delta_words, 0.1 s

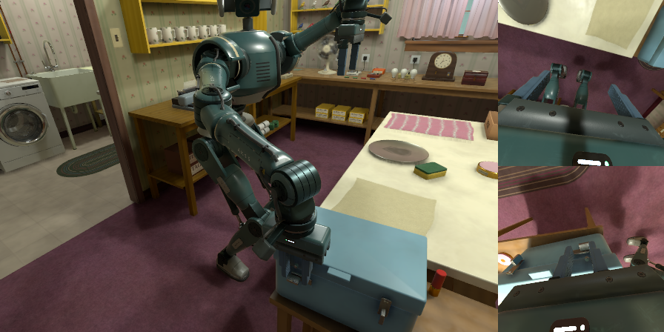R 74 432 372, 5 100 3, -86 3 51, 30. L 298 135 884, 0 100 0, -56 0 -83, 110. Camera 501, -2 46 89, 100 4 0

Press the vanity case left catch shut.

R right 1 down 11 away 1 tipnear 3 tipleft 1 L right 0
